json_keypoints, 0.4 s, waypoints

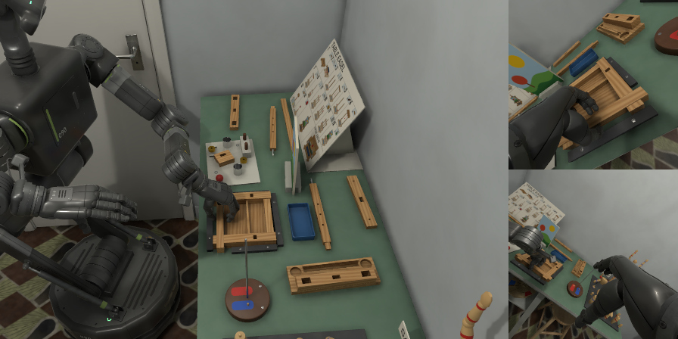R 371 -317 313, 38 18 -91, 82 38 42, 96, tips 15 -12 123, 21 106 124, 4 106 125, -13 107 122, -28 104 102. L 522 -42 26, 0 -4 -100, -95 -30 1, 30, tips 15 -24 124, 24 -69 125, 6 -69 125, -10 -40 64, -22 -39 57. Base. Camera 805 -797 1021, -17 69 -71, 97 23 0
{"right": {"points": [325.3, -338.3, 421.6, 323.0, -338.6, 288.4, 418.7, -294.8, 337.1], "thumb": [14.9, -12.0, 123.1], "index": [21.1, 105.6, 124.2], "middle": [4.0, 106.3, 125.3], "ring": [-12.5, 106.7, 121.6], "little": [-28.1, 104.4, 102.2]}, "left": {"points": [522.1, -37.6, 145.6, 498.0, -49.6, 26.0, 546.1, -34.6, 25.4], "thumb": [15.1, -23.8, 123.9], "index": [23.6, -69.3, 125.4], "middle": [6.2, -69.0, 125.0], "ring": [-10.0, -40.1, 63.7], "little": [-21.7, -39.1, 57.1]}, "base": [0.0, 0.0, 0.000]}

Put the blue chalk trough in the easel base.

{"right": {"points": [324.5, -338.1, 422.0, 321.3, -338.9, 288.7, 417.6, -295.6, 336.7]}, "left": {"points": [547.0, -35.0, 192.2, 525.0, -46.4, 72.6, 569.0, -32.8, 72.0], "thumb": [14.9, -23.6, 124.4], "index": [23.6, -67.2, 125.4], "middle": [6.2, -67.0, 125.0], "ring": [-9.9, -40.1, 65.9], "little": [-21.1, -38.9, 60.1]}}
